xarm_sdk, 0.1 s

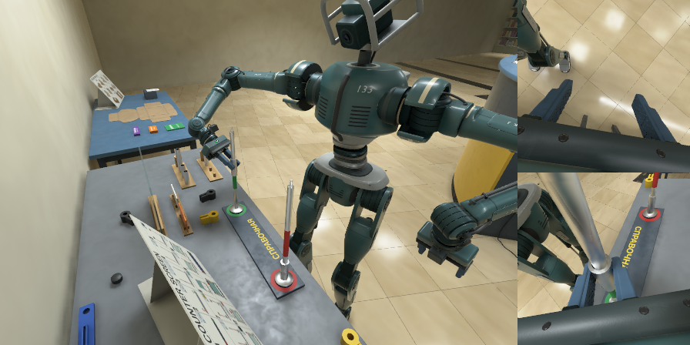R 351 -282 232, -18 82 -54, 98 21 0, 23. L 231 401 167, -43 7 -90, 17 99 0, 82. Base. Camera 895 388 721, -61 -60 -52, -70 71 0
right.set_servo_cartesian([350.6, -281.8, 232.1, -179.5, -57.3, 102.0])
right.set_gripper_position(180)
left.set_servo_cartesian([230.6, 400.7, 166.5, -179.9, -26.1, 170.4])
left.set_gripper_position(634)
base.move(0.0, 0.0, 0.0)

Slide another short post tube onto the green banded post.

right.set_servo_cartesian([350.0, -283.0, 188.6, -178.7, -56.8, 101.3])
right.set_gripper_position(1)
left.set_servo_cartesian([230.2, 400.5, 166.6, -179.9, -26.2, 170.4])
base.move(0.0, -0.1, 0.0)
